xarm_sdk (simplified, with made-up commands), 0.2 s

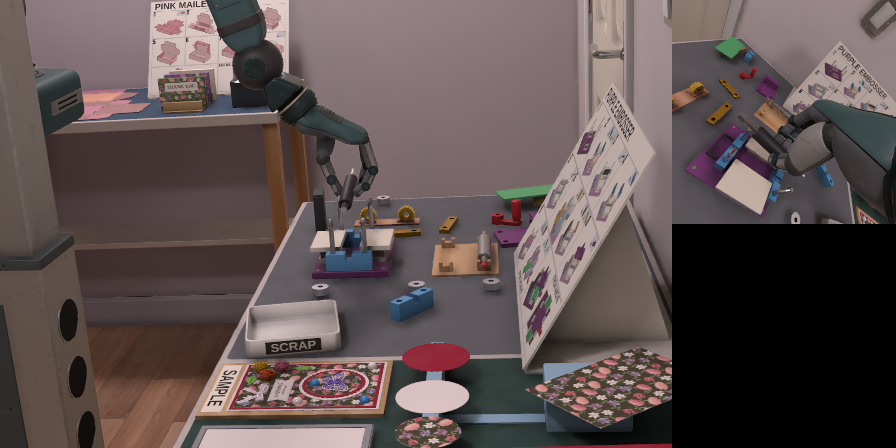R 137 -516 125, 5 -3 -100, 6 -100 3, 15, tips 16 30 124, 24 60 125, 7 60 125. Base. Camera -1505 -859 591, 93 21 -30, 19 -98 -8
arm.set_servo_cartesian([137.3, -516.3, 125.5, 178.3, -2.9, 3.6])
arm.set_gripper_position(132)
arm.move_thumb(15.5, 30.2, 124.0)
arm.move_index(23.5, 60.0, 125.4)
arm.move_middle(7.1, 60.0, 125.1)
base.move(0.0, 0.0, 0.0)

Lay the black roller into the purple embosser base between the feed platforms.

arm.set_servo_cartesian([139.9, -516.3, 125.9, 178.3, -2.7, 3.7])
arm.set_gripper_position(3)
arm.move_thumb(18.3, 54.7, 115.1)
arm.move_index(22.0, 47.4, 120.4)
arm.move_middle(6.0, 48.5, 120.0)
base.move(1.4, 0.0, 0.0)
